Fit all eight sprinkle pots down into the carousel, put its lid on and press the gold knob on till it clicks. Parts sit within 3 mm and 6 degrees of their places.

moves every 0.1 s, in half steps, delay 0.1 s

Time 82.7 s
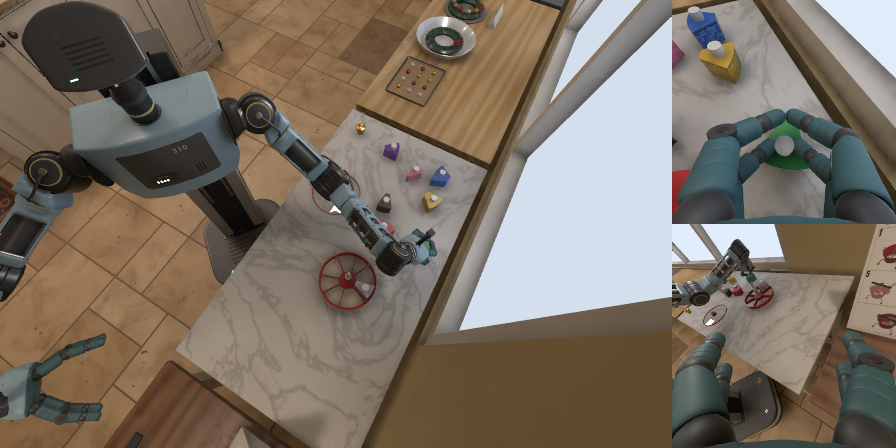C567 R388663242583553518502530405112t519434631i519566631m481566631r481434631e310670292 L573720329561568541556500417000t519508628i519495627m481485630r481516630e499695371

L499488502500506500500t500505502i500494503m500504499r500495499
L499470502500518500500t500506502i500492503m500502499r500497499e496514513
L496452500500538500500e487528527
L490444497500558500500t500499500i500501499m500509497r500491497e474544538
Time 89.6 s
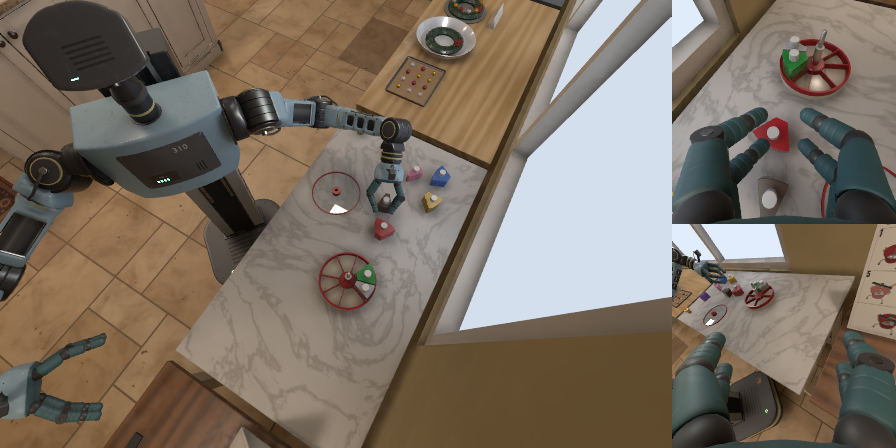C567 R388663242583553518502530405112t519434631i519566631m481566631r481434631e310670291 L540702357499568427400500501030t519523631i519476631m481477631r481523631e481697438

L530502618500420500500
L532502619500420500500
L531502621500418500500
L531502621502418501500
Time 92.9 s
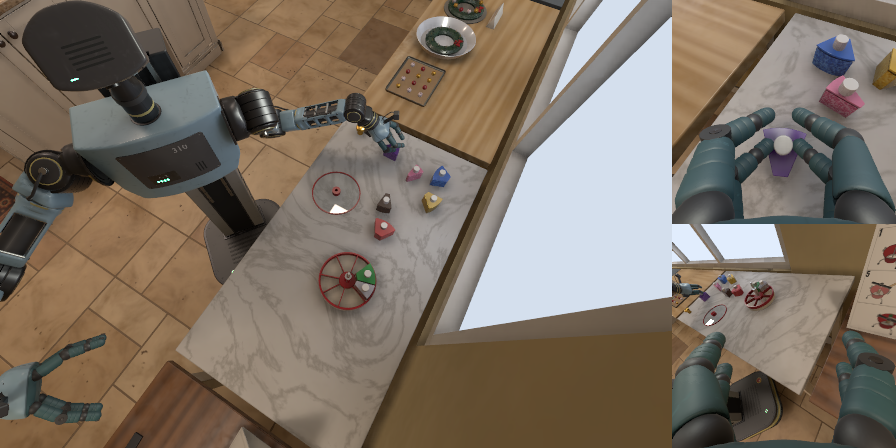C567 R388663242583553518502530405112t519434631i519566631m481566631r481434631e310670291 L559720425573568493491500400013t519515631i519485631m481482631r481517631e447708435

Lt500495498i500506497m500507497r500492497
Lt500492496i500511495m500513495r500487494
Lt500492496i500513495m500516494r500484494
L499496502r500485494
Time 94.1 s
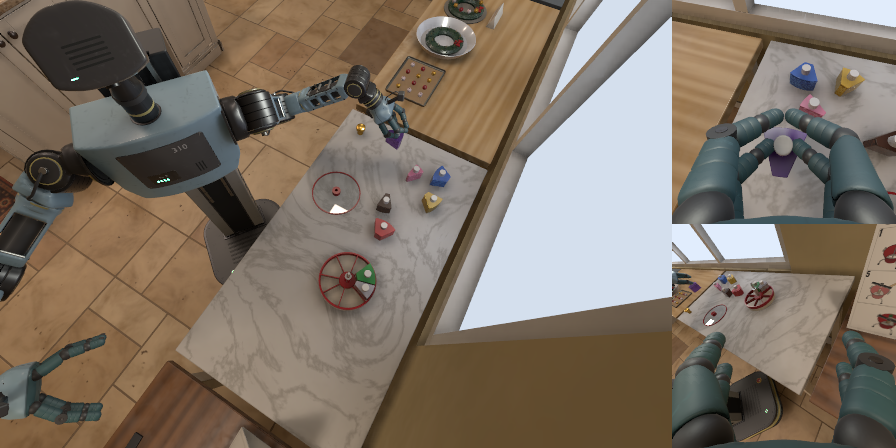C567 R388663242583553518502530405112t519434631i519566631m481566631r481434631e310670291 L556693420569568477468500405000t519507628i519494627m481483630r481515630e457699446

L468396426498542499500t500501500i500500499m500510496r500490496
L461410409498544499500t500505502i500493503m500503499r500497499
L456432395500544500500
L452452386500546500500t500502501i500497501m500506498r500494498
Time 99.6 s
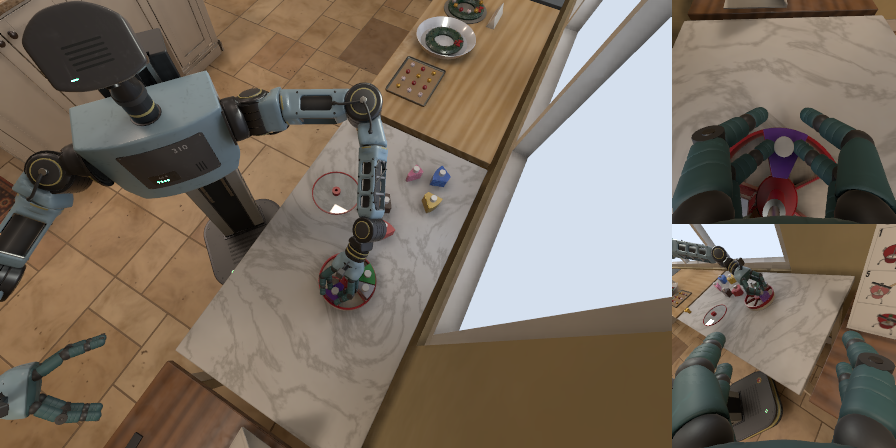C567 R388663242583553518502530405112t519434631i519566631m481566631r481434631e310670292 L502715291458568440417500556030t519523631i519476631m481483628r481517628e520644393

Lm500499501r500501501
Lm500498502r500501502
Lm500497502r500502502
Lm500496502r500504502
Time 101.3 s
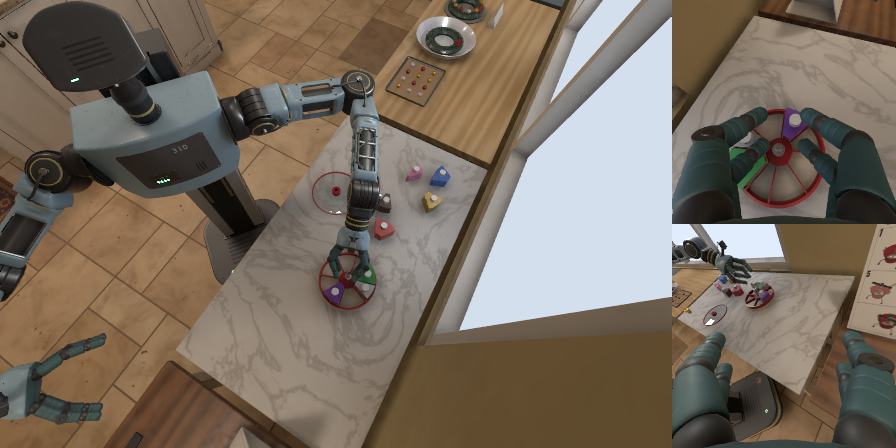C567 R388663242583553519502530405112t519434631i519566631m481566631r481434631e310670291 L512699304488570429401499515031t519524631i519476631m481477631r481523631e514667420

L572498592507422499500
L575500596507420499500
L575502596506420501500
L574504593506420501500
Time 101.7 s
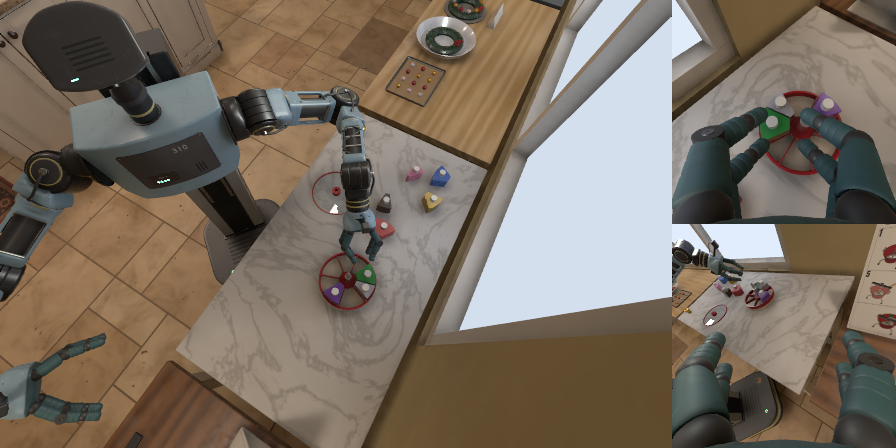C567 R388663242583553518502530405112t519434631i519566631m481566631r481434631e310670291 L523698316515572432402499478031t519524631i519476631m481477631r481523631e506679427

L573508595506420501500e468524529
L572516597506422501500
L571534596506424501500
L564552586505428503500
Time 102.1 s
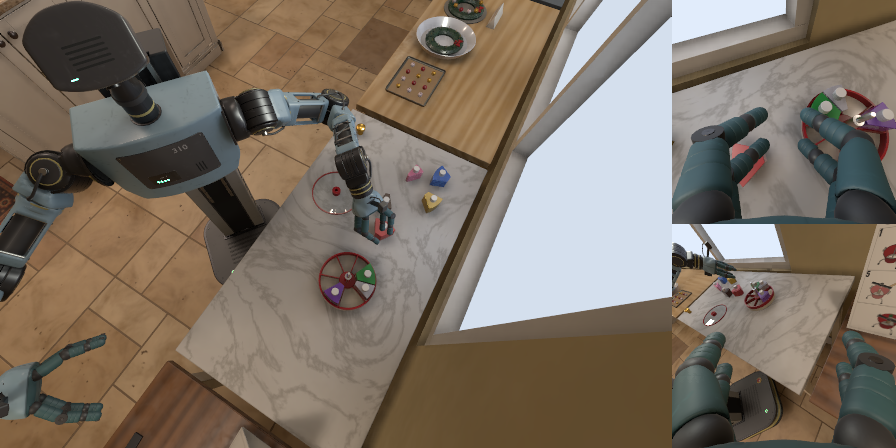C567 R388663242583553518502530405112t519434631i519566631m481566631r481434631e310670291 L537700334545574449426499433031t519524631i519476631m481477631r481523631e498686433

L547568563505440503500e485512508
L528570538505456503500e494506504
L510550521
L504524509
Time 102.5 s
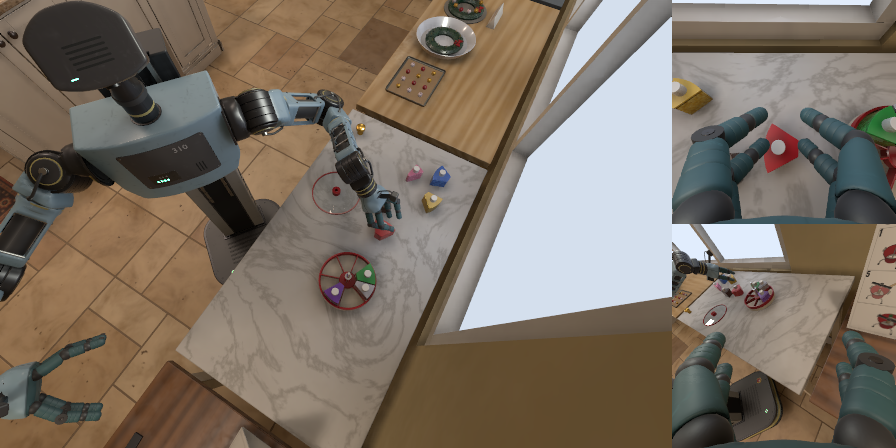C567 R388663242583553518502530405112t519434631i519566631m481566631r481434631e310670291 L545711344557576468452499413031t519524631i519476631m481477631r481523631e495688434

hold
hold
hold
L498514504500498500500
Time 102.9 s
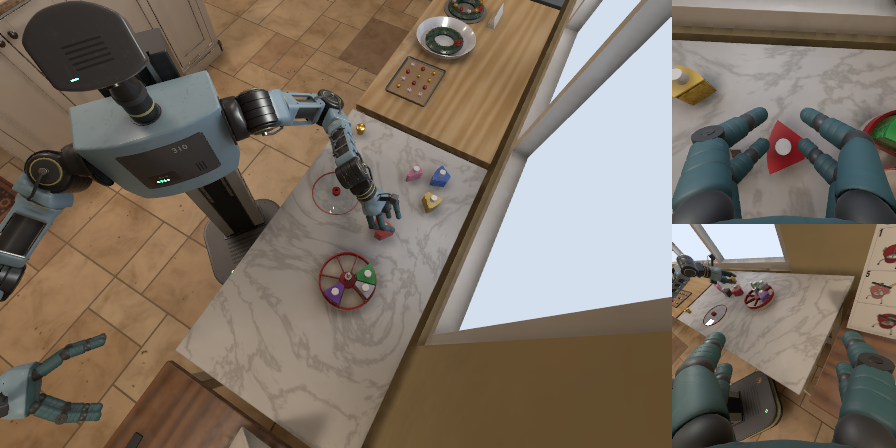C567 R388663242583553518502530405112t519434631i519566631m481566631r481434631e310670291 L545712345558576470453500411031t519524631i519476631m481477631r481523631e495688434

L498526504t500495500i500506500m500505500r500495500
L497536505501498498500
L496534503t500495500i500506500m500505500r500495500
L496528503t500495500i500506500m500505500r500495500
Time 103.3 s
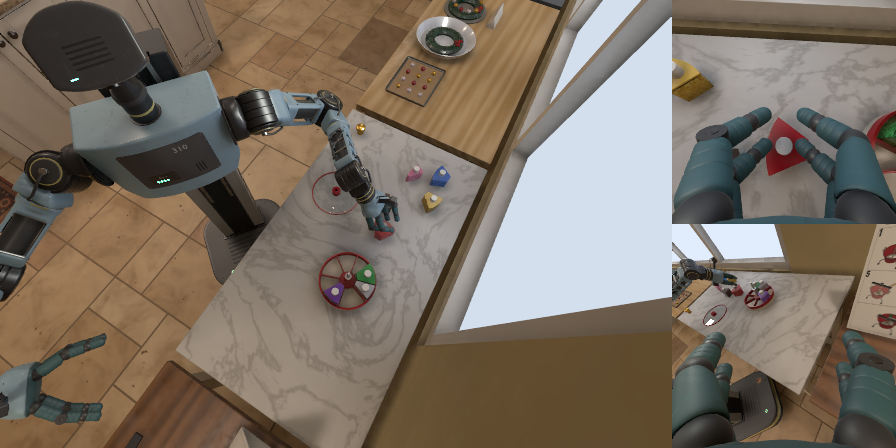C567 R388663242583553518502530405112t519434631i519566631m481566631r481434631e310670291 L545717345558576470454500411022t519519631i519481631m481480631r481519631e494689434

L499520502t500495500m500505500r500495500
L499512502t500497498i500505498m500505498r500495498e501498503
Lt500495497i500509496m500510496r500490496e504496502
Lt500492496i500514493m500515493r500485493
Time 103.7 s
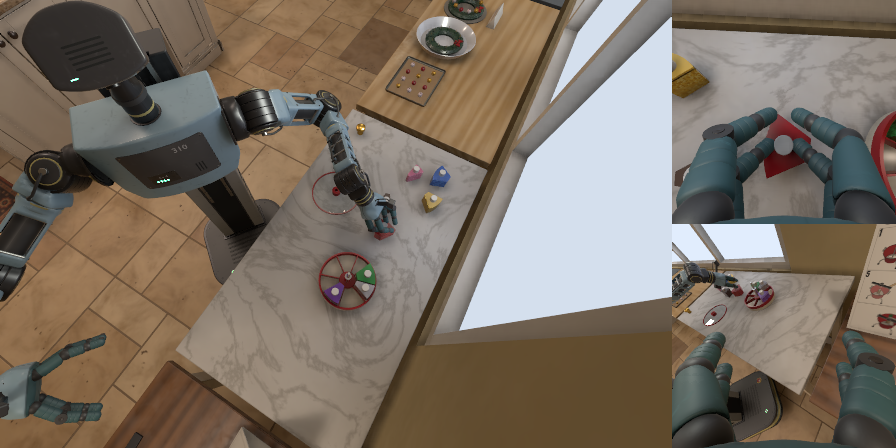C567 R388663242583553518502530405112t519434631i519566631m481566631r481434631e310670291 L545720345559575470454501411011t519514630i519487630m481483631r481516631e493690435

Lm500515494r500485494
Li500507497
Lt500501501i500500501m500511496r500489496
Lt500506502i500492503m500503499r500497499e480530490
Le461560476
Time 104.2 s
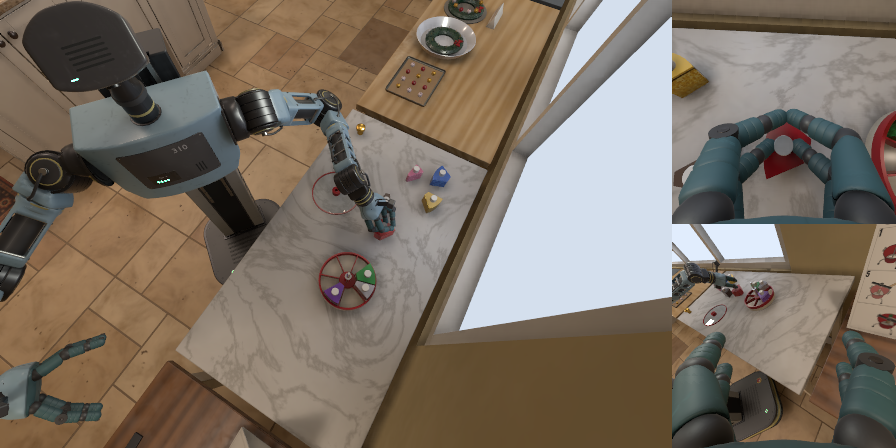C567 R388663242583553518502530405112t519434631i519566631m481566631r481434631e310670291 L545720345558576470454501411000t519510628i519495627m481484630r481516630e493690435

Lt500501500i500499500m500509497r500491497e443582462
Lt500494498i500508497m500515494r500485494e436586453
L499494502i500509496r500484494e442572451
L499474502500506500500r500485494e469542464
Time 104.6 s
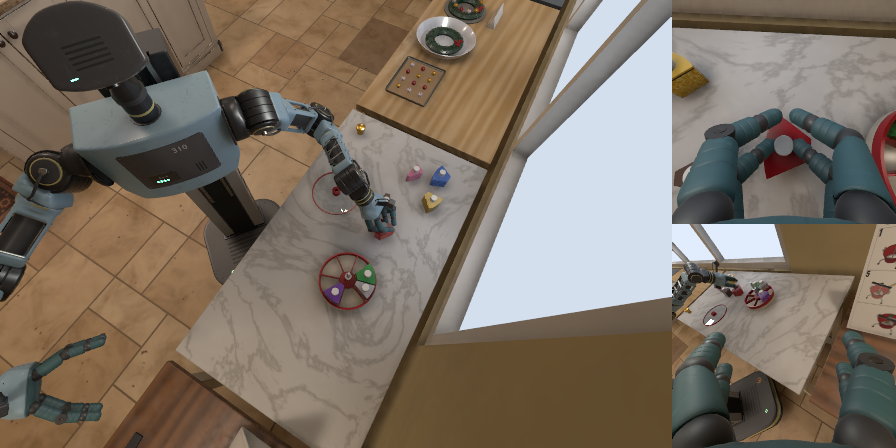C567 R388663242583553518502530405112t519434631i519566631m481566631r481434631e310670291 L545720345558576470454500411002t519511629i519492628m481484630r481516630e486701430

L498448499498518499500i500503499m500514495r500486495e499510484
L497416496498536499500t500505502i500493503m500504499r500496499e527484500
L495396493498552499500i500492503m500503499r500497499
L491382487500566500500i500494503m500504499r500496499
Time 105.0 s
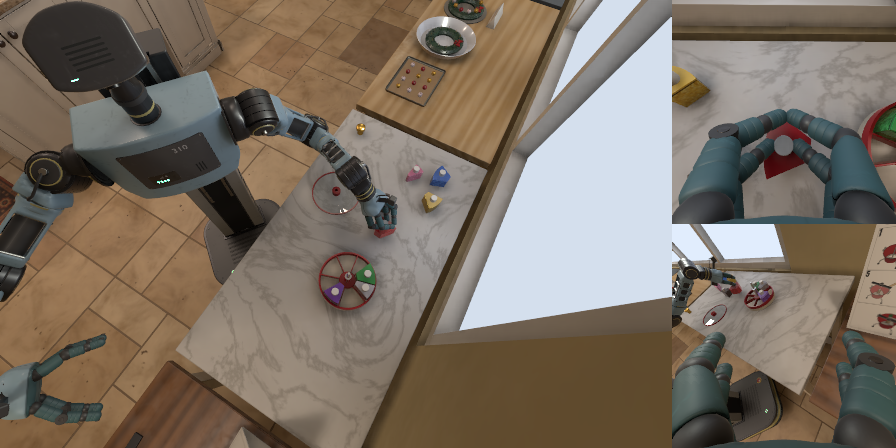C567 R388663242583553518502530405112t519434631i519566631m481566631r481434631e310670291 L545713345555576465447500415000t519510628i519495627m481484630r481516631e483705426

L487382478500574500500t500498499i500503499m500510496r500489496
L481386466500578500500t500493497i500510496m500516494r500484494
L476396454498578499500
L469410442498578499500i500506497m500515494
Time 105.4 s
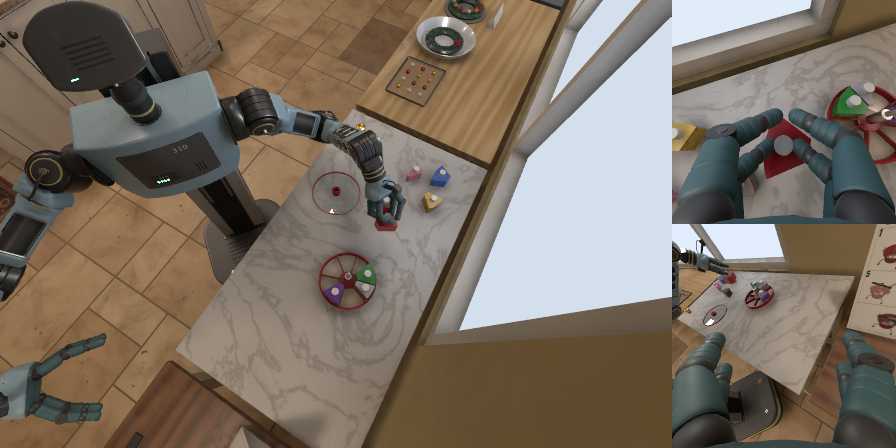C567 R388663242583553518502530405112t519434631i519566631m481566631r481434631e310670291 L542692340534576444414500448000t519509628i519495627m481484630r481516631e497696423

L462428432498578499500t500502501i500498501m500509497r500491497e571432466
L455450420498580499500t500506502i500492503m500503499r500497499
L452470413497580501500
L450486408499578502500t500501501i500498501m500507498r500493498
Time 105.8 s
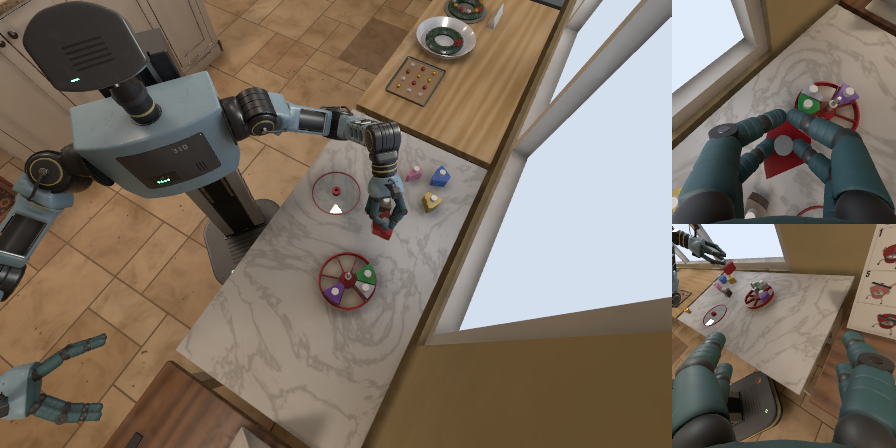C567 R388663242583553518502530405112t519434631i519566631m481566631r481434631e310670291 L535680327506575435400501492004t519512629i519492629m481483631r481517631e508685417

L451494406499578502500t500495498i500507497m500514495r500486495
L452498409497576501500t500493498i500510496m500516494r500484494e546426431
L455502411497576501500t500495498i500508496m500515494e529464398
L453508410497576501500i500504498e512494368
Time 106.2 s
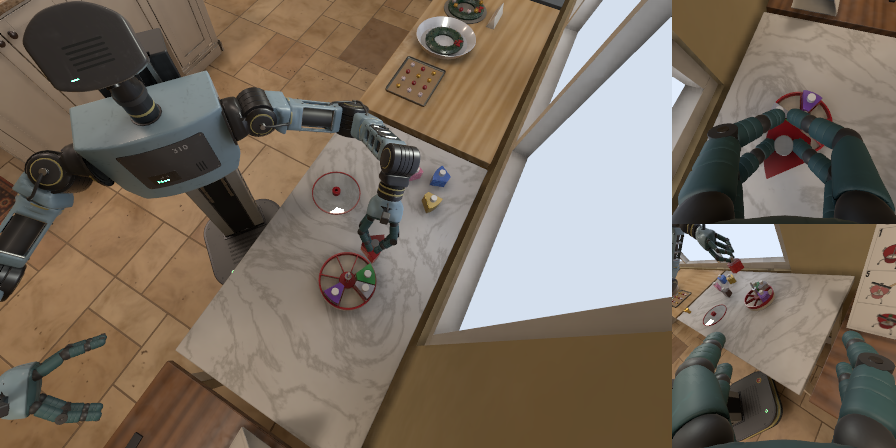C567 R388663242583553518502530405112t519434631i519566631m481566631r481434631e310670291 L526680311475576439407500538000t519509628i519495627m481484630r481516631e516673406

L451518406498578499500t500502501i500498501m500509497r500491497
L448538407498578499500t500506502i500492503m500503499r500497499
L452558418498576499500t500505502m500504499r500496499
L460584437498572499500t500499499i500501499m500510496r500490496
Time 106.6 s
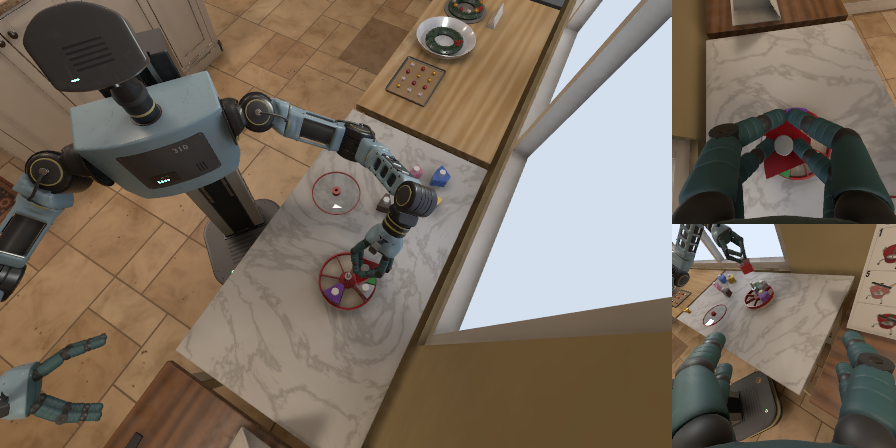C567 R388663242583553518502530405112t519434631i519566631m481566631r481434631e310670292 L518684295450575456434500575004t519512629i519492629m481483631r481517631e515674380

L471596459499566497500t500493497i500509496m500516494r500484493
L483594480499550497500
L492576494499534497500t500497499m500515494r500485494
L497546501t500502501i500498501m500509497r500491497
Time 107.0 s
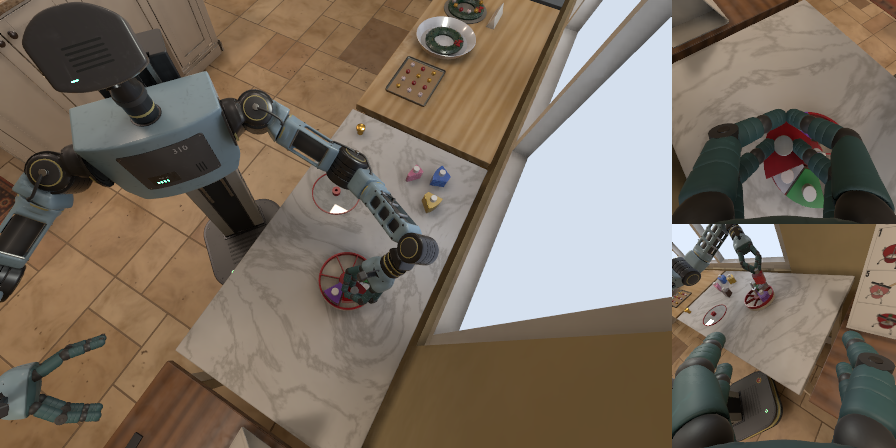C567 R388663242583553518502530405112t519434631i519566631m481566631r481434631e310670292 L513699288438575477465500594000t519509628i519496627m481484630r481516630e509674366

Lt500506502i500492503m500503499r500497499
Lt500505502i500493503m500504499r500496499
Lt500499499i500501499m500510496r500490496
Lt500493498i500509496m500516494r500484494
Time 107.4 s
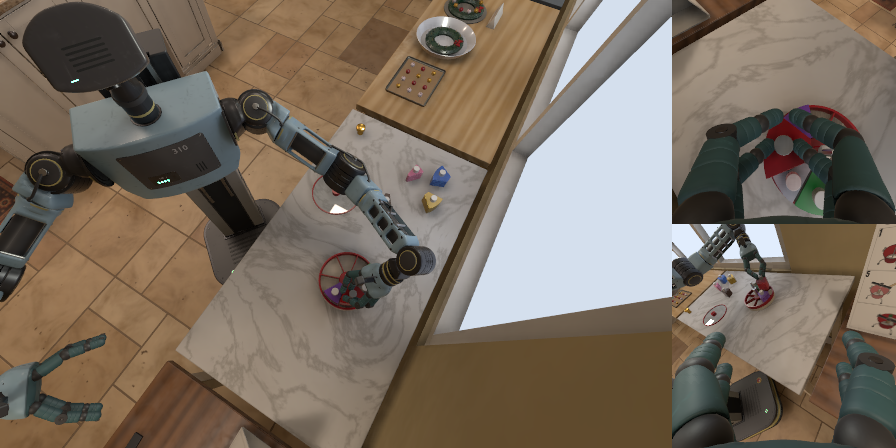C567 R388663242583553518502530405112t519434631i519566631m481566631r481434631e310670292 L513703288437575480470501595006t519513630i519490629m481483631r481517631e509675365

hold
L499510502t500497499m500515494r500485494
L500524504500498500500t500500499i500502499m500513495r500487495
L498536504t500506502i500492503m500503499r500497499
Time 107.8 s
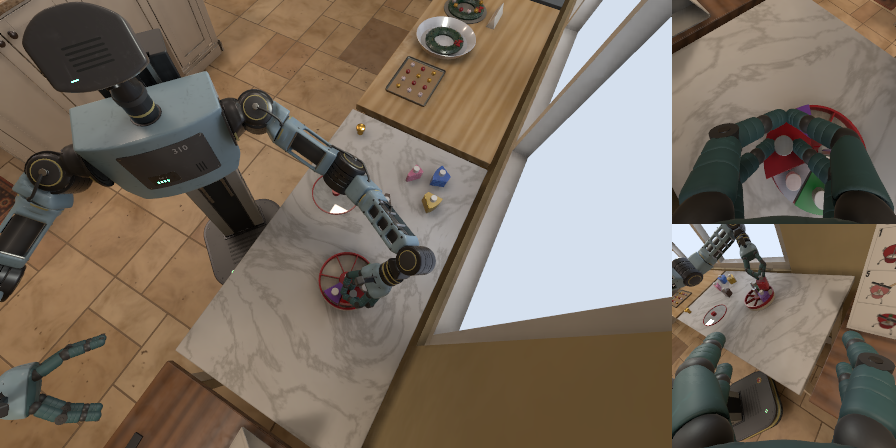C567 R388663242583553518502530405112t519434631i519566631m481566631r481434631e310670292 L513704288437575479470501595000t519509628i519496627m481484630r481516631e509675365

L500540504
L499536502500498500500t500503501i500495502m500505498r500495498
L498532504t500497499i500504498m500511496r500489496
L499526502t500493497i500510496m500516494r500484494
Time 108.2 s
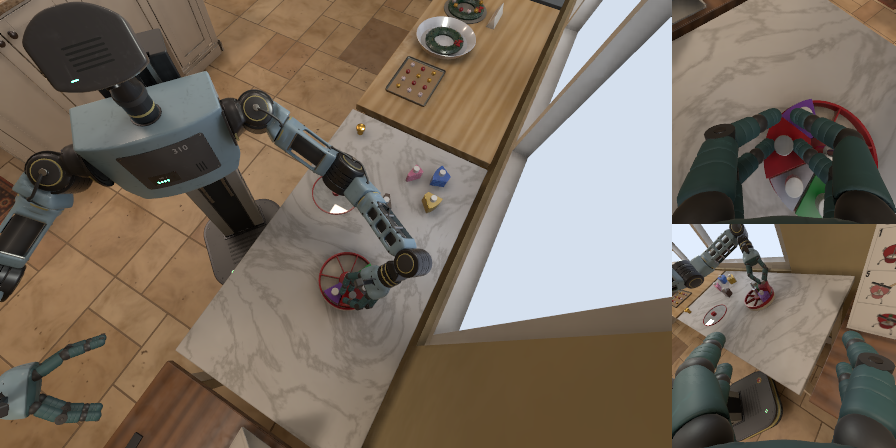C567 R388663242583553518502530405112t519434631i519566631m481566631r481434631e310670292 L513710288437575479469501595008t519514630i519489629m481483631r481517631e508677366

L499524502i500509496m500515494
L499518502t500499500i500502499m500511496r500489496
L498512504t500508502i500491503m500502499r500498499
Lt500513503i500483504m500494500r500506500
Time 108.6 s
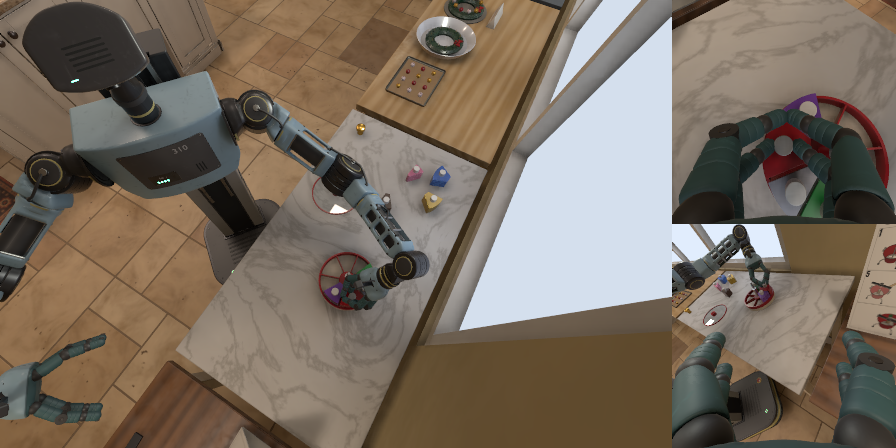C567 R388663242583553518502530405112t519434631i519566631m481566631r481434631e310670292 L513715288437575479468500595000t519510628i519495627m481484630r481516631e507679366

Lt500513503i500483504m500493501r500508501
Lt500508501i500488502m500493500r500508500
Lm500496501r500506501
Lt500501500
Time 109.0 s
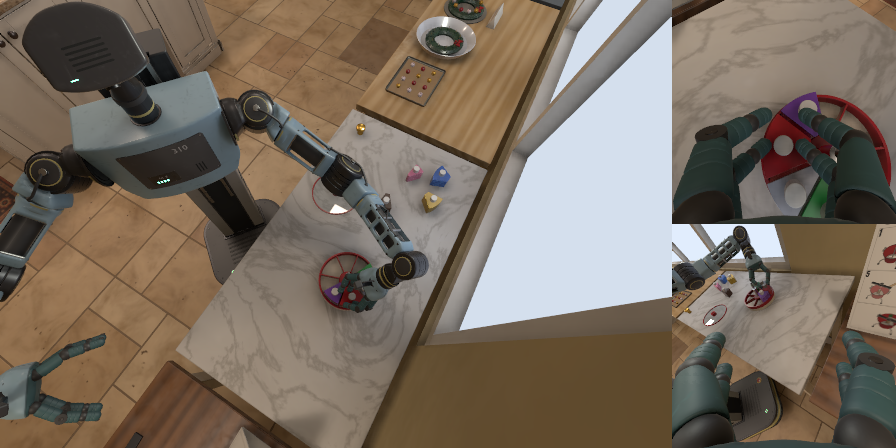C567 R388663242583553518502530405112t519434631i519566631m481566631r481434631e310670292 L513716288438575479468501595028t519523631i519478631m481477631r481523631e507679366

L499498502
L499484502m500501500
L499464502
L499440502r500500499
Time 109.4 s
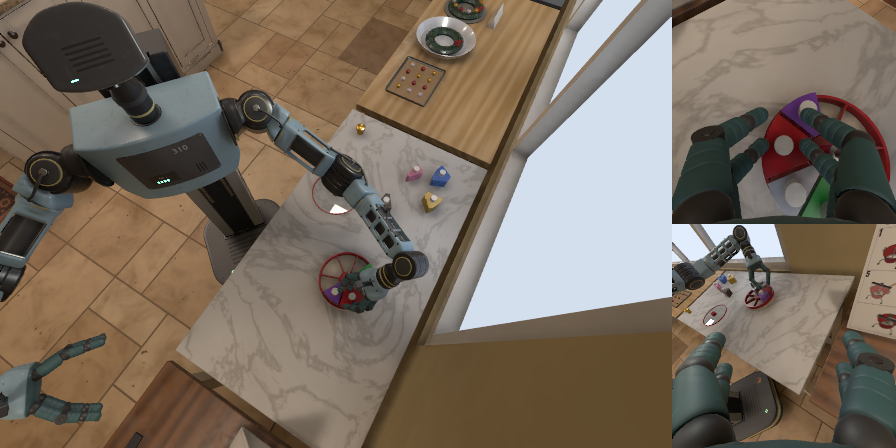C567 R388663242583553518502530405112t519434631i519566631m481566631r481434631e310670292 L513714288438575479468501595030t519524631i519477631m481476631r481525631e508678366

L498424504r500499500
L498416504
L498418504r500499500
L498440504
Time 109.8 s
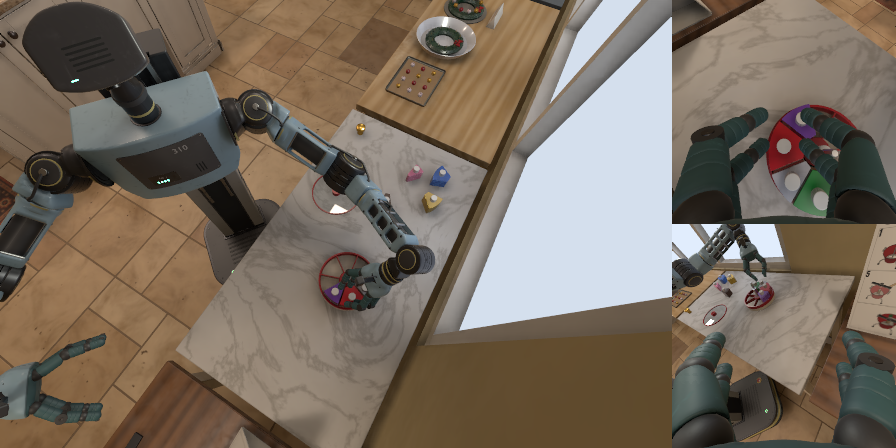C567 R388663242583553518502530405112t519434631i519566631m481566631r481434631e310670292 L513702288438575479468501595030t519524631i519477631m481477631r481524631e509675366

L499466502
hold
hold
hold
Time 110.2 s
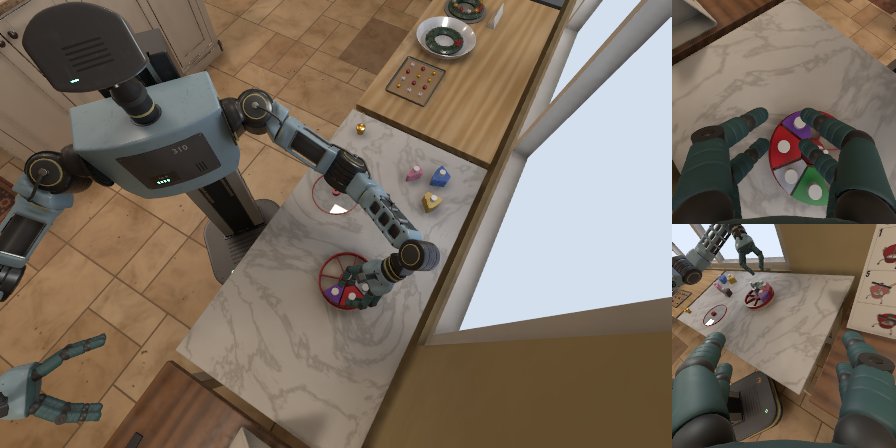C567 R388663242583553518502530405112t519434631i519566631m481566631r481434631e310670292 L513696288438575479468501595030t519524631i519477631m481477631r481524631e509672365

L498500504
hold
B501500506
B503499519
B507499536
B510499551
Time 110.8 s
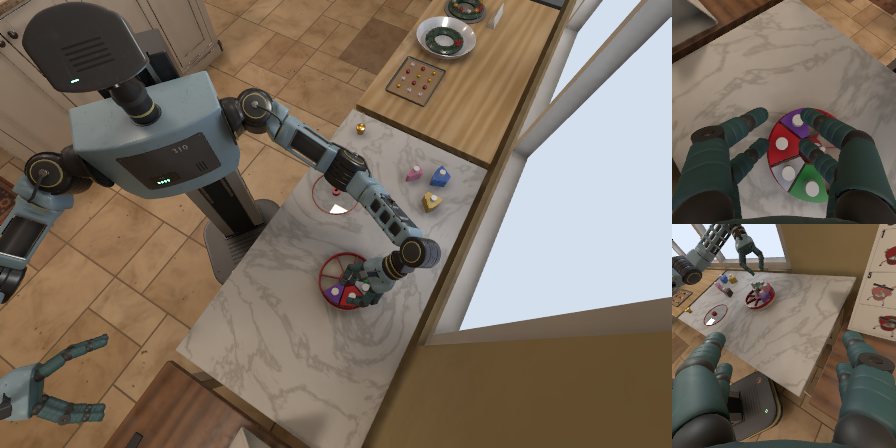C567 R393663241582553521505530405112t519434631i519566631m481566631r481434631e315670286 L516696292438575477465501594030t519524631i519477631m481477631r481524631e511673369

B512499563
B512498571
B513498575
B513498574
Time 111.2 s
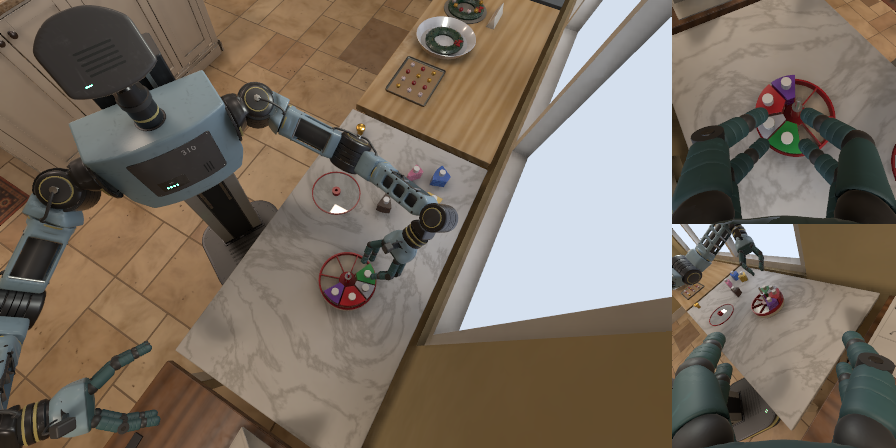C567 R417663239578553534520530407112t519434631i519566631m481566631r481434631e331670273 L531697308443575467451500587030t519524631i519477631m481477631r481524631e513673383

B513499569
B511499560
B509499548
B506499533
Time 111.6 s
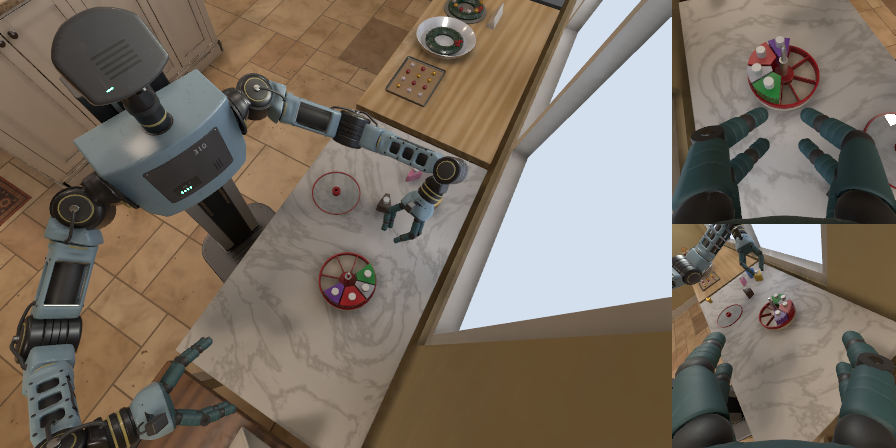C567 R448663243570553548538530412112t519434631i519566631m481566631r481434631e356670259 L546696333450575457435501576030t519524631i519477631m481477631r481524631e514673402

B503499516
hold
hold
hold
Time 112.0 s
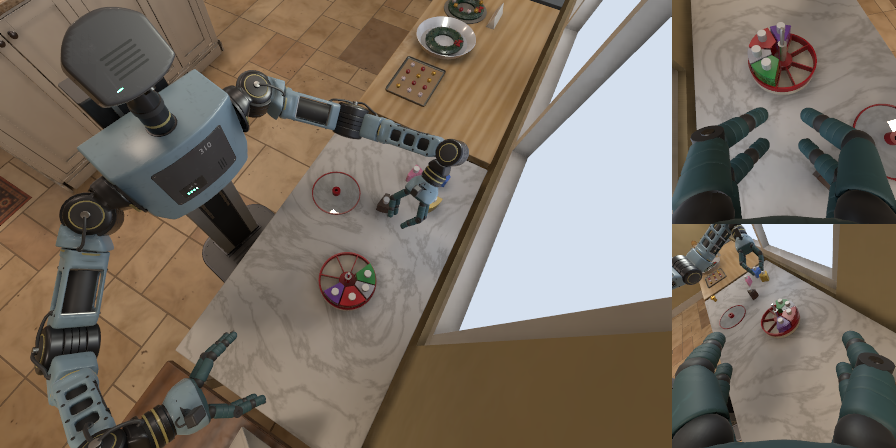C567 R457663245567553552543530415112t519434631i519566631m481566631r481434631e364670256 L549696341453575454430501572030t519524631i519477631m481477631r481524631e513673408

hold
hold
hold
hold
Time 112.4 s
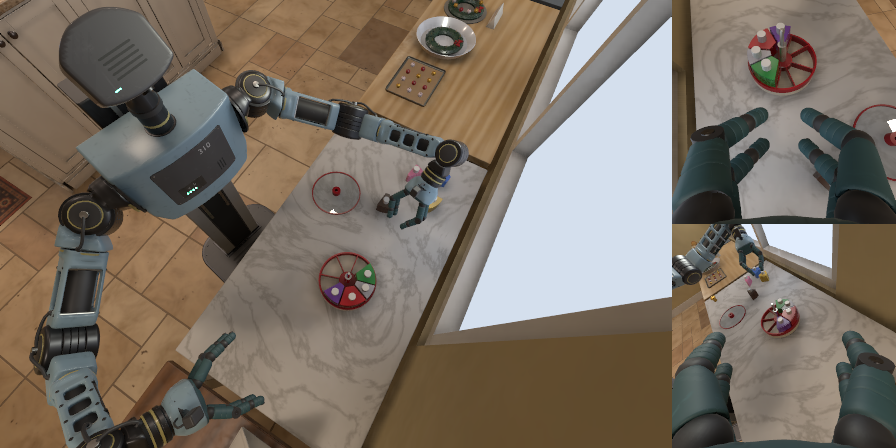C567 R457663245567553552543530415112t519434631i519566631m481566631r481434631e364670256 L549696341453575454430501572030t519524631i519477631m481477631r481524631e513673408

L514502521499488502500
L535504542497472501500
L557508569496454503500
L572510585494440504500
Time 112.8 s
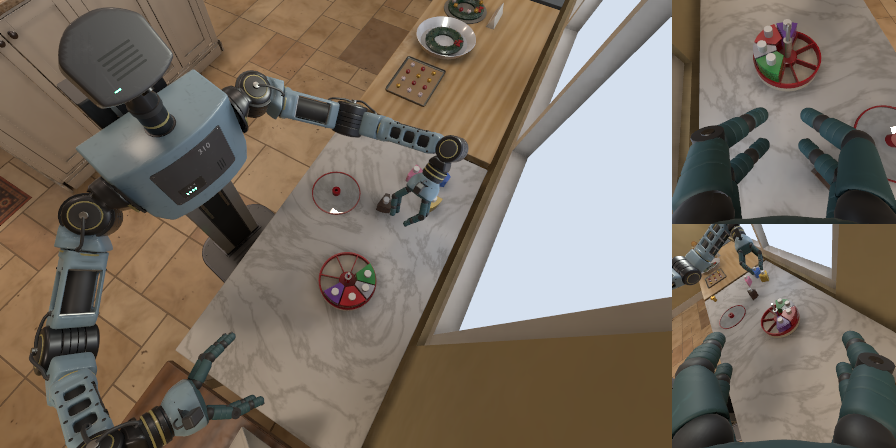C567 R456663245567553552543530415112t519434631i519566631m481566631r481434631e364670256 L554697346459574447422501562030t519524631i519477631m481477631r481524631e512674413

L579510593494430504500
L579512593492424503500
L577510592492422503500
L576510589493422501500
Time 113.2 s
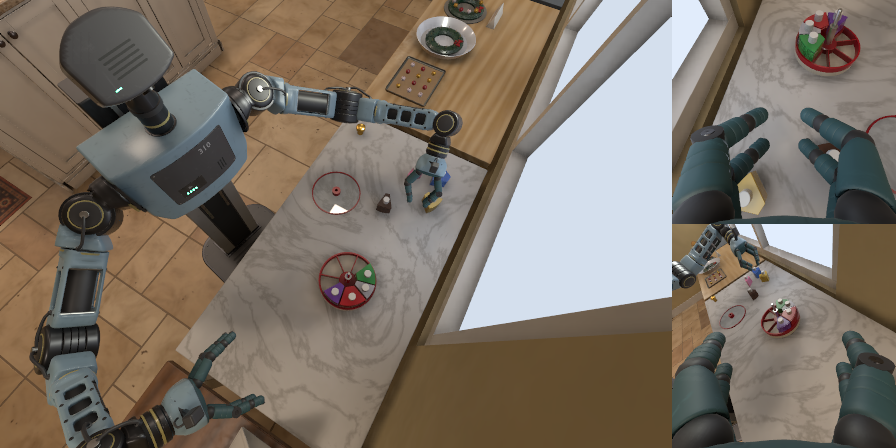C567 R457663245567553552543530415112t519434631i519566631m481566631r481434631e364670256 L567699359480571433404500529030t519524631i519477631m481477631r481524631e510676425

L574510589491422500500
L574510589492422498500e464498581
L573512590492422498500e465494574
L575514591492422498500e465490565
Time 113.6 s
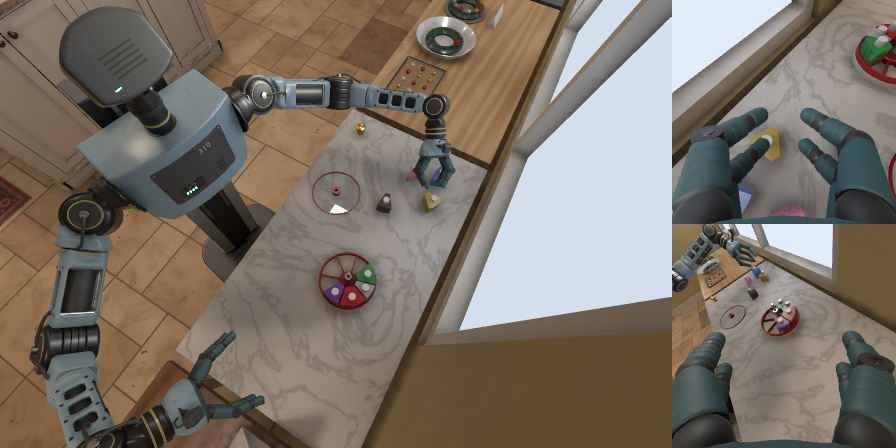C567 R457663245567553552543530415112t519434631i519566631m481566631r481434631e365670256 L582701377516567428402500478030t519524631i519477631m481477631r481524631e502677443

L577522592493424496500
L574532589494428495500
L560546572496440496500
L539556551496454496500
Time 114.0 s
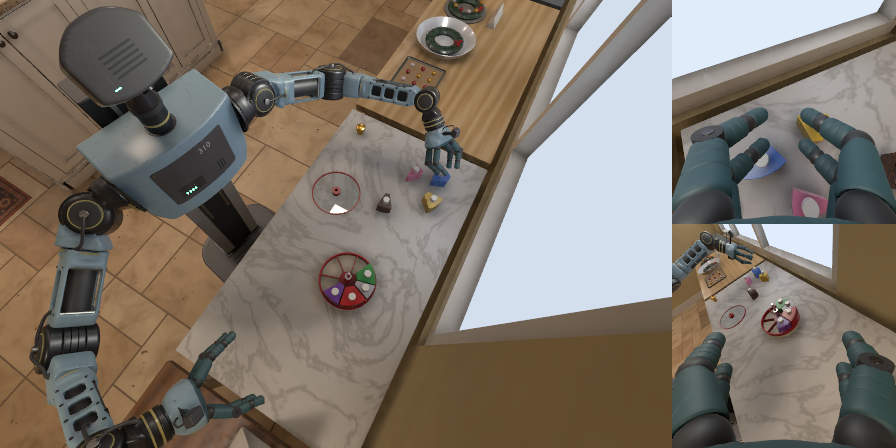C567 R457663245567553552543530415112t519434631i519566631m481566631r481434631e365670256 L594705390543564437418500443030t519524631i519477631m481477631r481524631e499676450

L520546528497472496500
hold
hold
L497500501
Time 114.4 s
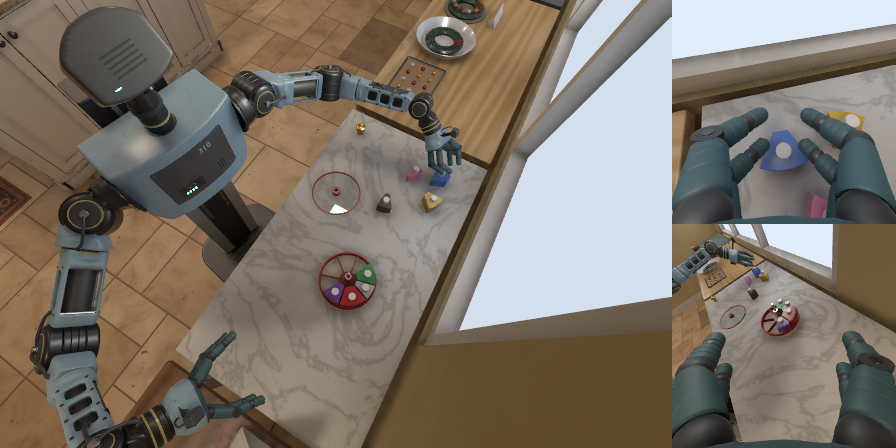C567 R457663245567553552543530415112t519434631i519566631m481566631r481434631e365670256 L598712396554562444428500431030t519524631i519477631m481477631r481524631e496679451

hold
L497502501
L497514501502498501500
L497526501t500495500i500505500m500506500r500495500
L497534501
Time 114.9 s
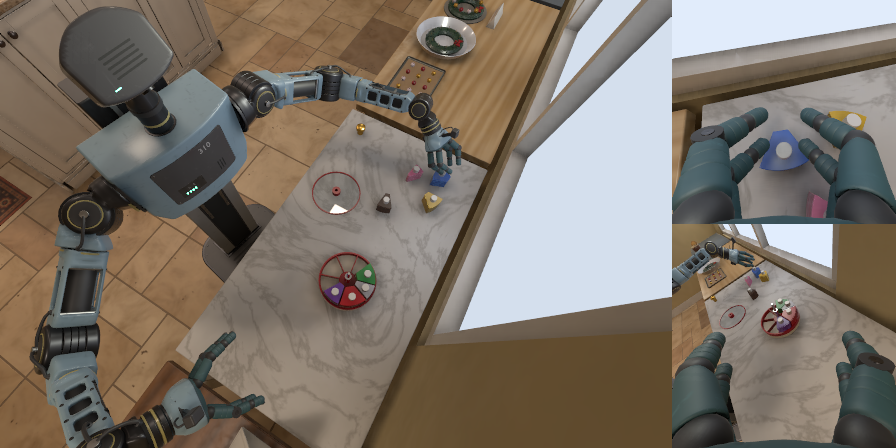C567 R457663245567553552543530415112t519434631i519566631m481566631r481434631e365670256 L598713396554563444428500430030t519523631i519477631m481477631r481524631e496679451

L497536501t500495500m500506500r500495500
L497530501t500495500i500505500m500506500r500495500
L497520501t500495500i500505500r500495500
L497510501t500499500i500501500m500502500r500499500
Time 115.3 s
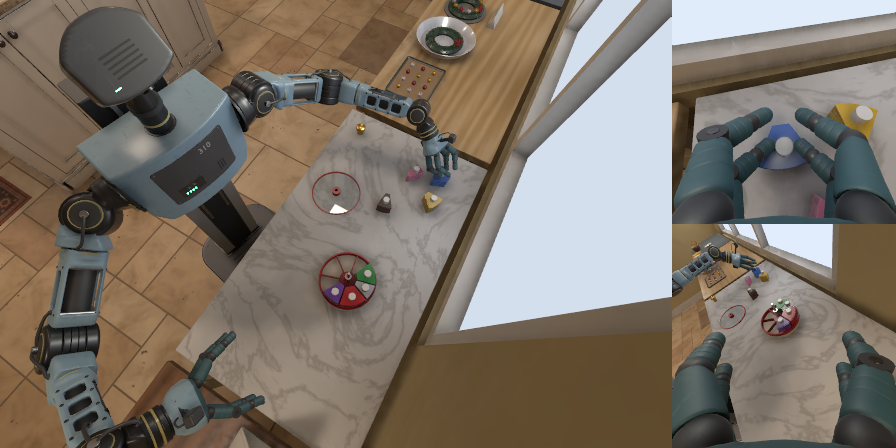C567 R457663245567553552543530415112t519434631i519566631m481566631r481434631e365670256 L599719396554563445429500430017t519517631i519483631m481483632r481518631e495682450

Lt500498498i500504498m500507497r500494497
L497502501t500494497i500509496m500512495r500488495
L497502501499500502500t500491496i500513494m500517492r500484493
Lm500516493
